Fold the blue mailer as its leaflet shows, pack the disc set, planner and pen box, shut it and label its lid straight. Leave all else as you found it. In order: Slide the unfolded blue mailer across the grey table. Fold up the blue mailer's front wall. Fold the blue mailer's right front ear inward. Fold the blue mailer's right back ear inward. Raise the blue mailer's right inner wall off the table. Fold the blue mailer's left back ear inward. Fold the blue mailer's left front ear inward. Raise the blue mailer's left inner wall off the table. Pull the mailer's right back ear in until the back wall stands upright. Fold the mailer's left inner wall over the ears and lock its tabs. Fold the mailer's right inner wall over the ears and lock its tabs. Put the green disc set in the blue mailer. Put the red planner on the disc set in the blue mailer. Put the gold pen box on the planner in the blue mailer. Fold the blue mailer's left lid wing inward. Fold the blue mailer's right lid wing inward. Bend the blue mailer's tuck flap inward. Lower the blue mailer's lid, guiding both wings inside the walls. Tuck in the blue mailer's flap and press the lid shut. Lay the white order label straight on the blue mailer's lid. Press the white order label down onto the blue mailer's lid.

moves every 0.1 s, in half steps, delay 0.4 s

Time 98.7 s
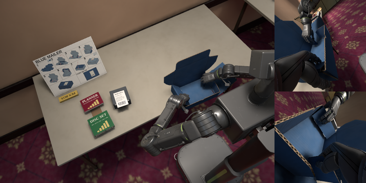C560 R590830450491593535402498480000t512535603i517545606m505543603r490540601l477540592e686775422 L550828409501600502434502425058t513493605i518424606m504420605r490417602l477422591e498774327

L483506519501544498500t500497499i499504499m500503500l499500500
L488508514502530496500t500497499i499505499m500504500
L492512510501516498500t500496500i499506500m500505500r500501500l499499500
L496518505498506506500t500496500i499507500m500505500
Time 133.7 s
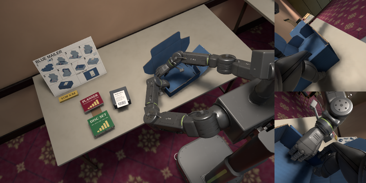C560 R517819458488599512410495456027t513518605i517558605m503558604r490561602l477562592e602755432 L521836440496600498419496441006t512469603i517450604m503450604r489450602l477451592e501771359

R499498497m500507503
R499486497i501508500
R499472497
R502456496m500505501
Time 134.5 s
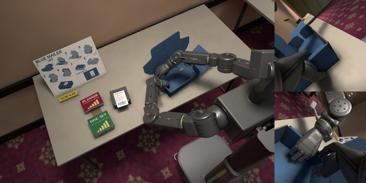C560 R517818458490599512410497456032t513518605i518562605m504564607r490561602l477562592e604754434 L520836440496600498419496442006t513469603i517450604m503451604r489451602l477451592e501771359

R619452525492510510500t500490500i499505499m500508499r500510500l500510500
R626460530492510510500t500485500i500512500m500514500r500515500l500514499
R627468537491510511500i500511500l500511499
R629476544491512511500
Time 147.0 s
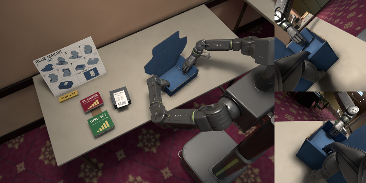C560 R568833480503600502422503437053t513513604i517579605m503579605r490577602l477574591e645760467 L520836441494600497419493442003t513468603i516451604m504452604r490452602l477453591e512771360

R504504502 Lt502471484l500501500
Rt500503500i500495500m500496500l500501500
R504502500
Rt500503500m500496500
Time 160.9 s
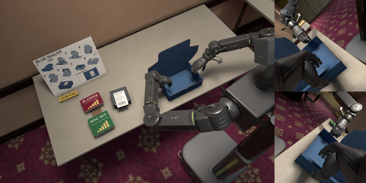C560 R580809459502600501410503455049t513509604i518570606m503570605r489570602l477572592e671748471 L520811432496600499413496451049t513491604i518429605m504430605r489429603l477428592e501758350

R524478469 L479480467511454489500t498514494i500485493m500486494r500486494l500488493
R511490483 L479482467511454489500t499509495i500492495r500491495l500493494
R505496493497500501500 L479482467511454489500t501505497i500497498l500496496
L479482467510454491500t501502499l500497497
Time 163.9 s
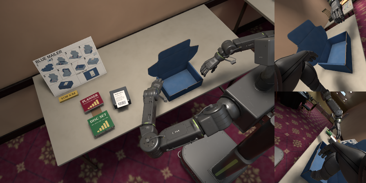C560 R588797446492600496411491455048t513509605i518570606m503570605r489570602l477572592e684744467 L510798418505598517469518406080t512521598i518400598m503400599r489399596l477405580e498746316

B506551492
L501500498 B506556491
B506561490
B507564490
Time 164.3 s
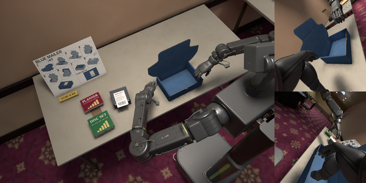C560 R577797439492600496410491457048t513509604i518570606m503570605r489570602l477572592e674744460 L498799412506598517468518407080t512521598i518400598m503400599r489399596l477405580e486746312

B508567490
B508569490
B507570489
B507569489
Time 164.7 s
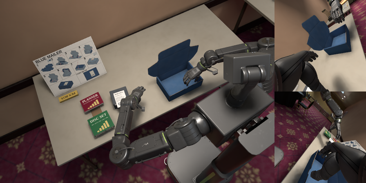C560 R558798429492600496409491459048t513509605i518570606m503570605r489570602l477572592e657744447 L478799404506598516465517408080t512521598i518400598m503400599r489399596l477405580e464746304

B507567489
B507565490
B507562490
B507558491
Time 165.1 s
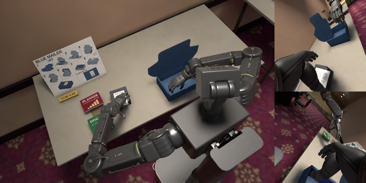C560 R533798417492600497408491462048t513509605i518570606m503570605r489570602l477572592e634744432 L453799394507598516462517409080t512521598i518400598m503400599r489399596l477405580e437746295

B506553492
B505548493
B504541493
B504534494
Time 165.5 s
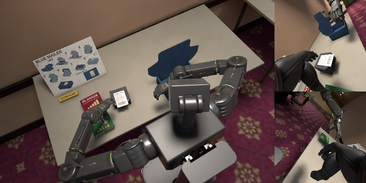C560 R511797406492600497407492465048t513509605i518570606m503570605r489570602l477572592e611744418 L430799386507598516460518410080t512521598i518400598m503400599r489399596l477405580e410746287

B503526496
B502518497
B501510498
hold
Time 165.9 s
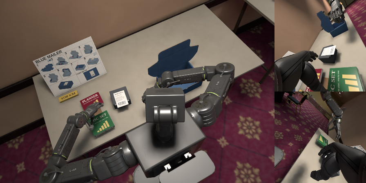C560 R493797398492600497406492467048t513509605i518570606m503570605r489570602l477572592e592744406 L412799380508598516458518411080t512521598i518400598m503400599r489399596l477405580e387746282

hold
hold
hold
hold
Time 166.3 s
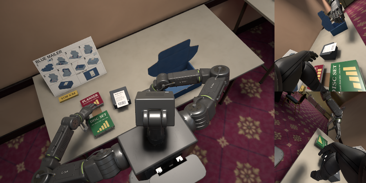C560 R489797396492600497406492468048t513509605i518570606m503570605r489570602l477572592e587744404 L408799379508598516457518411080t512521598i518400598m503400599r489399596l477405580e382746280

hold
R496496494497500501500
R486490486491502507500
R466478473478506517500
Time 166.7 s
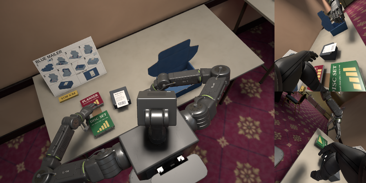C560 R490797397492600497406491468048t513509605i518570606m503570605r489570602l477572592e587744404 L408799379508598516457517411080t512521598i518400598m503400599r489399596l477405580e382746280

R443462459463512528500
R419442449445518538500
R400420448431526547500e465536505
R388398458416536552500e456542506
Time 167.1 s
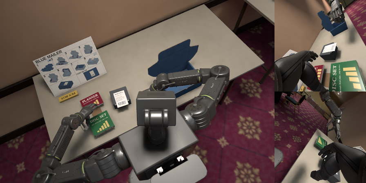C560 R488797395490599495406489468048t513509605i518570606m503570605r489570602l477572592e587744404 L408799379508598516457517411080t512521598i518400598m503400599r489399596l477405580e382746280

R380380476402548555500e452550502
R378372506387560555500e447560498
R385378543374570548500e444570490
R396402580366580538500e440576482
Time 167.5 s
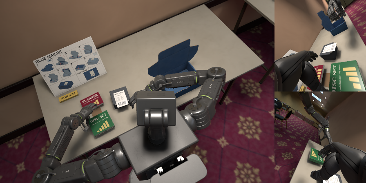C560 R475787387469590468408463485048t513509605i518570606m503570605r489570602l477572592e584748405 L408799379508598516457517411080t512521598i518400598m503400599r489399596l477405580e382746280

R409440610356586523500e437580474
R426494623351588506500e436582467
R443552617347586489500e437584459
R461606590345576471500e437582453
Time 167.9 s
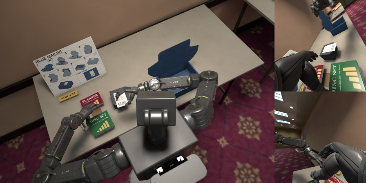C560 R454766387434547441426447541048t513509605i518570606m503570605r489570602l477572592e576756405 L408799379508598516457517411080t512521598i518400598m503400599r489399596l477405580e382746280

R474644548349564457500e441576450
R486662498353546448500e442570446
R496662453361530443500e446562447
R505644415374514444500e452554448
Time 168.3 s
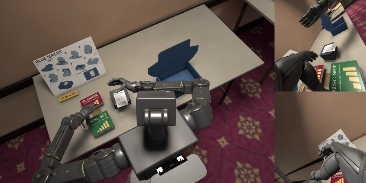C560 R441763407408501461461502592048t513509605i518570606m503570605r489570602l477572592e566768401 L408799379508598516457517411080t512521598i518400598m503400599r489399596l477405580e382746280

R512618392389502448500e457544452
R514588387406494455500e463536459
R516562394422488464500e469526466
R515538411440488473500e477520473
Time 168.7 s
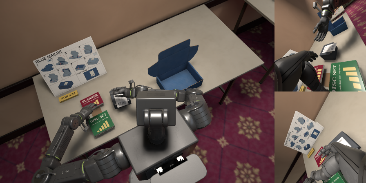C560 R438788409401506484494575565048t513509605i518570606m503570605r489570602l477572592e557779393 L408799379508598516457518411080t512521598i518400598m503400599r489399596l477405580e382746280

R511522437458490481500e483512482
R507510462
R505504483489496495500
hold
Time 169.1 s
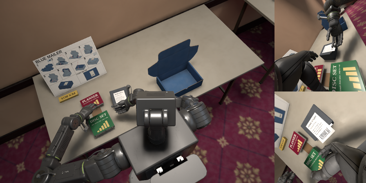C560 R440803391405519475514597520048t513509605i518570606m503570605r489570602l477572592e552786386 L408799379508598516457518411080t512521598i518400598m503400599r489399596l477405580e382746280

hold
hold
hold
hold
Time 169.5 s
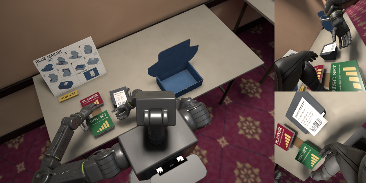C560 R441805385407521469520598506048t513509605i518570606m503570605r489570602l477572592e550787383 L408799379508598516457518411080t512521598i518400598m503400599r489399596l477405580e382746280

hold
R504496502
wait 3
R499508502 L500500506500496500500t500500499m500499499r500499499
R496520505 L498502516498490499500t498505496i500495496m500495496r500495496l499495496
R488540513 L493508532497478501500t499505496
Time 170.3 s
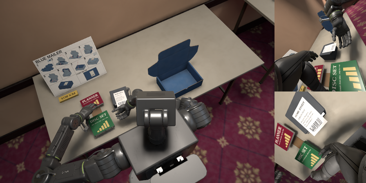C560 R441805385407521469520598506048t513509605i518570606m503570605r489570602l477572592e550787384 L408799379508598516457518411080t512521598i518400598m503400599r489399596l477405580e382746280

R483560519 L487512547496468500500t501504497
R479574526 L485516559496460500500i500499499l499497496
R478582528 L480518563494456500500l499497497
R474582526502500501500 L482518566493454501500
R472576521 L481518568493454501500
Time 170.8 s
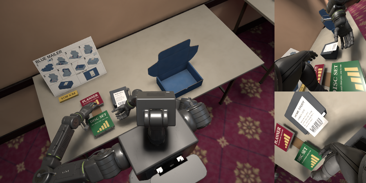C560 R440807386407521469520598506048t513509605i518570606m503570605r489570602l477572592e549787383 L407799381507599515461517409080t511525595i518396595m503396596r489396593l477402578e382748282

R466560508 L480518570495454502500
R463540496 L480516570495454502500
R460522486501500498500 L480518570495452502500
R463510480 L481518568493452501500
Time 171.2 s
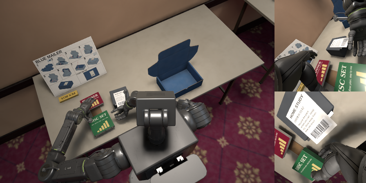C560 R436821391407520469519598506048t513509605i518570606m503570605r489570602l477572592e543789381 L404803392504599512485513402080t513527593i518395594m503395595r489394592l475399575e385756292

R467502480 L481518568493452501500
R471500482 L480518570493454501500
R478498485 L481518568495454502500
R485498489e484496502 L482516564496458500500
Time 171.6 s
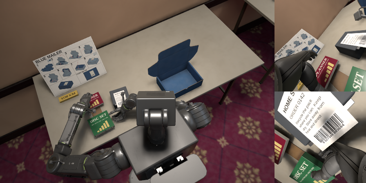C560 R430828391407520468519598507048t513509605i518570606m503570605r489570602l477572592e538789379 L401806402501600510507510401080t513527593i518395594m503395595r489394592l475398574e388761300

R492498492 L486512550496464500500
L491508537497474501500
L496504520
L499502508499492502500
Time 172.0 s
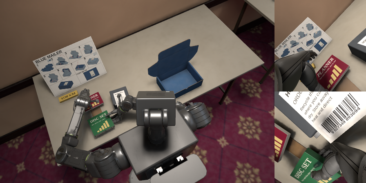C560 R425828388408521468520598507048t513509605i518570606m503570605r489570602l477572592e533789378 L397809412500600506532505405080t513527593i518395594m503395595r489394592l475398574e394766313

hold
hold
hold
R503502499t500503500i500498500m500497500r500497500l500498500
